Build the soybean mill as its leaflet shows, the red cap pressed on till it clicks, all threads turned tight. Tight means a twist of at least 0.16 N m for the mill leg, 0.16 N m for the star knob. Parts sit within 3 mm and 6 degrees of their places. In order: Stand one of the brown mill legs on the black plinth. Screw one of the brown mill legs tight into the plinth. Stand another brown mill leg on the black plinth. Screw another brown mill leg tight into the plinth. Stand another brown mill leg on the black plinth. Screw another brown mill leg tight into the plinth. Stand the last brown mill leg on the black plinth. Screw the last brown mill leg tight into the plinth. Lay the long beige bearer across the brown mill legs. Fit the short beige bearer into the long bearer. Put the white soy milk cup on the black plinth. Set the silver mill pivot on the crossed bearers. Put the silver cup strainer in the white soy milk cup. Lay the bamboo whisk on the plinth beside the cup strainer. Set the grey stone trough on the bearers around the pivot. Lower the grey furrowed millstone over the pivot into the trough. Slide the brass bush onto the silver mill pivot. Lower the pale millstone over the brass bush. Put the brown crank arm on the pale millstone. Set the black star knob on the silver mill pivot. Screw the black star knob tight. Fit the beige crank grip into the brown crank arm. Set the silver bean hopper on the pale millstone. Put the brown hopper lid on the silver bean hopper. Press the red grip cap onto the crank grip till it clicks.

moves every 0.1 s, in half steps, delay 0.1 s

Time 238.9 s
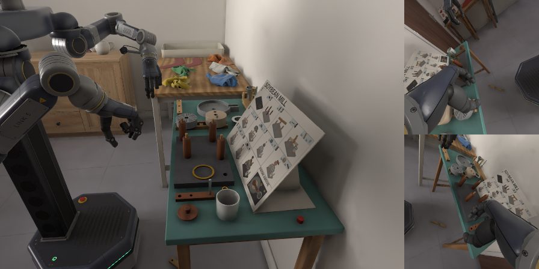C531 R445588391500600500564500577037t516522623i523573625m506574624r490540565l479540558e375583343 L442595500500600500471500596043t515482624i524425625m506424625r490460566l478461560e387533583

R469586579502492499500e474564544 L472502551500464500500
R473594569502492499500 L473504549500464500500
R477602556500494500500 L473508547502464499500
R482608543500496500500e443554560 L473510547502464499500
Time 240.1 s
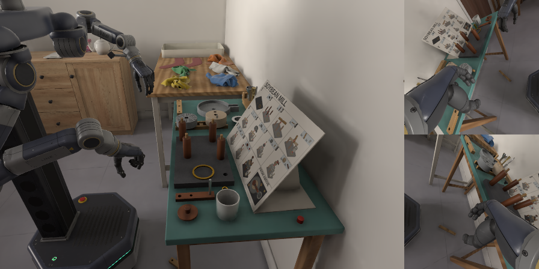C531 R435636417500600500557500582046t515517624i524578625m506578625r490540566l478540559e355604362 L430601521500600500425500566043t515482624i524425625m506424625r490460566l478461560e352532586

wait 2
R499500498
R501500497
L497500499500498500500
R497498499
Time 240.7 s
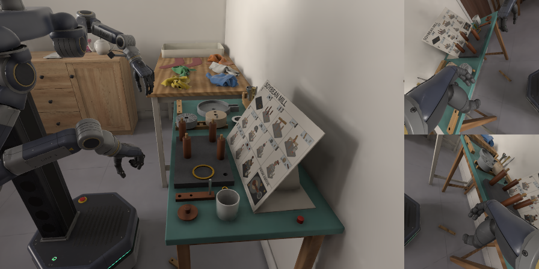C531 R435636416500600500557500582046t515517624i524578625m506578625r490540566l478540559e355604362 L430601521500600500425500566043t515482624i524425625m506424625r490460566l478461560e352532586

R497498499
hold
R499502498
R499506498 L499504498
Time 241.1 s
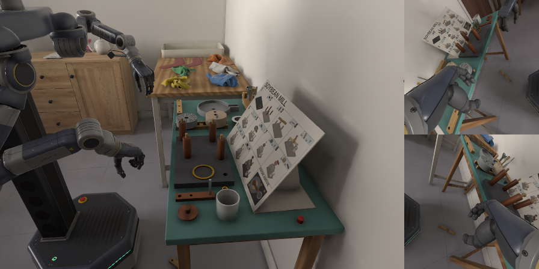C531 R435636416500600500557500582046t515517624i524578625m506578625r490540566l478540559e355604362 L430601521500600500424500565043t515482624i524425625m506424625r490460566l478461560e352531586

R498512501e502512499 L499512498e504514500
R498518501e502522499 L498518501e502522499
R497524499e502528499 L498524501e500528500
R497528499e502532499 L497530499e502532499
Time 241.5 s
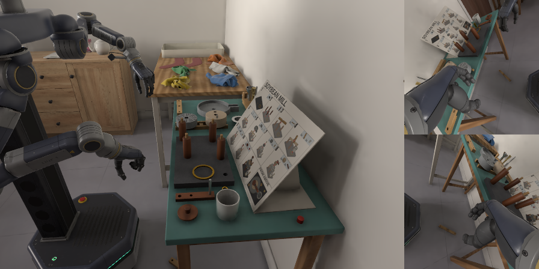C531 R435638416500600500557500582046t515517624i524578625m506578625r490540566l478540559e355607362 L430603521500600500424500565043t515482624i524425625m506424625r490460566l478461560e353534586

R500536500e503538501 L497536499e503538501
R500542500e501540502 L499540498e503540501
R497548499e498540501 L500546500e504544500
R497550499e498542501 L498550501e504546500
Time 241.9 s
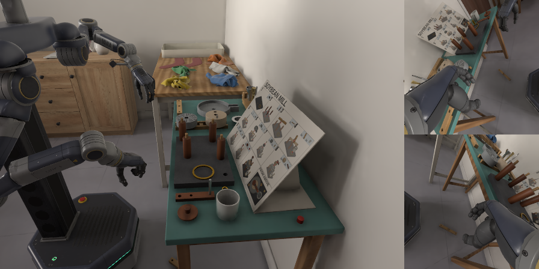C531 R435647416500600500557500582046t515517624i524578625m506578625r490540566l478540559e355614362 L430612521500600500424500565043t515482624i524425625m506424625r490460566l478461560e353542587

R500546500e501542502 L497546499e503544501
R500538500e501540502 L497538499e503540501
R497536499e500538500 L497536499e502538499
R497538499e500540500 L498538501e502540499
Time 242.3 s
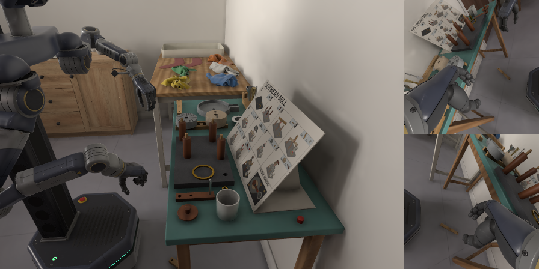C531 R436656416500600500557500582046t515517624i524578625m506578625r490540566l478540559e355624362 L430621521500600500424500565043t515482624i524425625m506424625r490460566l478461560e353552587

R497540499e502540499 L497540499e502540499
R500540500e502542499 L497540499e503542501
R500538500e502542499 L497538499e502540499
R497540499e500542500 L500538500e502540499
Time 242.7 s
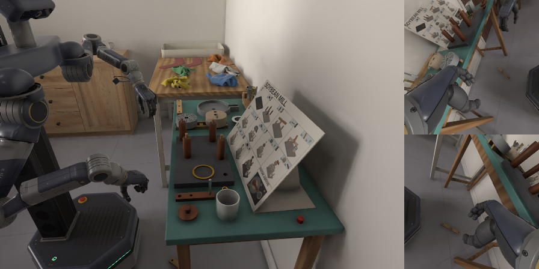C531 R435666416500600500557500582046t515517624i524578625m506578625r490540566l478540559e355632362 L430632521500600500424500565043t515482624i524425625m506424625r490460566l478461560e353561587

R497542499e500542500 L500542500e503544501
R500540500e502542499 L498540501e503544501
R500538500e503540501 L497538499e500540500
R497538499e500540500 L497536499e502538499
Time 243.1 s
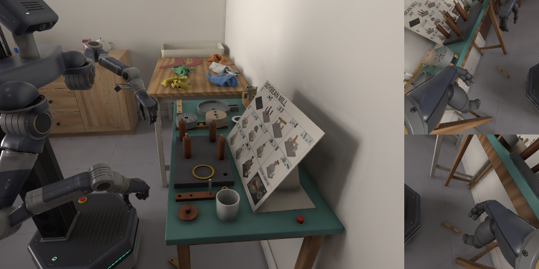C531 R435675416500600500557500582046t515517624i524578625m506578625r490540566l478540559e355642362 L430641521500600500424500565043t515482624i524425625m506424625r490460566l478461560e353570587

R497540499e500540500 L497540499e503540501
R500540500e502540499 L500540500e503542501
R500540500e502540499 L500538500e503540501
R498538501e500540500 L498538501e502538499
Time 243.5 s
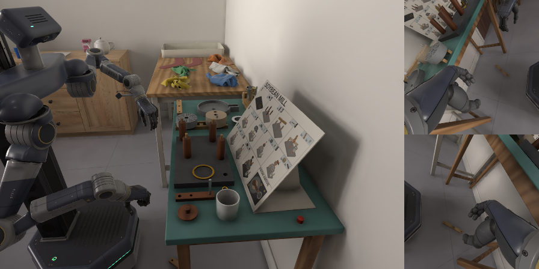C531 R435684416500600500557500582046t515517624i524578625m506578625r490540566l478540559e355651362 L430650521500600500424500565043t515482624i524425625m506424625r490460566l478461560e353579587

R497538499e500540500 L497538499e500538500
R499540498e500542500 L497540499e503542501
R499540498e502542499 L500540500e503542501
R498542501e500542500 L500542500e503542501
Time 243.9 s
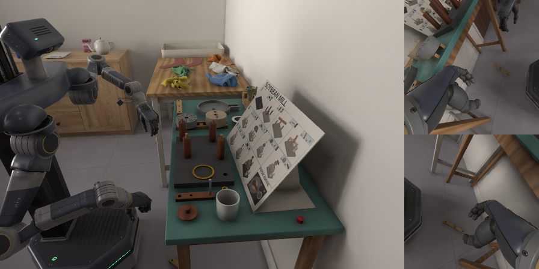C531 R435693416500600500557500582046t515517624i524578625m506578625r490540566l478540559e355660362 L430658521500600500424500565043t515482624i524425625m506424625r490460566l478461560e353588587

R498540501e501542502 L497540499e502542499
R500540500e501542502 L497540499e500542500
R500538500e502540499 L498538501e500540500
R499540498e502540499 L500538500e503540501
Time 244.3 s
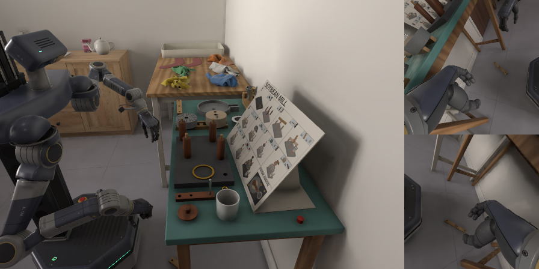C531 R435703416500600500557500582046t515517624i524578625m506578625r490540566l478540559e355669362 L430668521500600500424500565043t515482624i524425625m506424625r490460566l478461560e353597587

R497540499e500540500 L500540500e503540501
R498540501e500540500 L497540499e503542501
R500536500e502540499 L497536499e500538500
R500538500e502540499 L498538501e502540499
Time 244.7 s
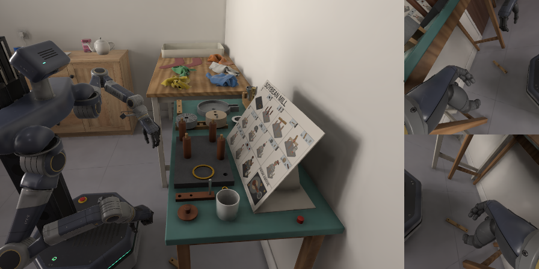C531 R435712416500600500557500582046t515517624i524578625m506578625r490540566l478540559e355678362 L430677521500600500424500565043t515482624i524425625m506424625r490460566l478461560e353606587

R499538498e502540499 L500538500e502540499
R497542499e500542500 L500540500e503542501
R498542501e500542500 L497542499e503542501
R500540500e501542502 L497540499e503542501
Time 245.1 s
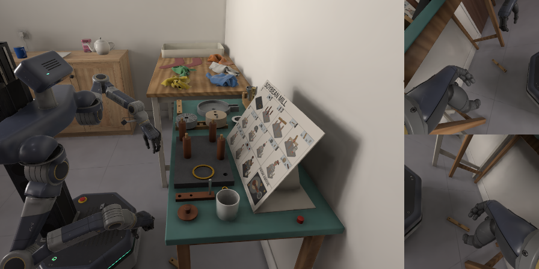C531 R435720416500600500557500582046t515517624i524578625m506578625r490540566l478540559e355687362 L430685521500600500424500565043t515482624i524425625m506424625r490460566l478461560e353615587

R500538500e503540501 L500538500e502540499
R500538500e502540499 L500538500e502540499
R500536500e502540499 L498536501e500538500
R497532499e502540499 L497530499e499536498
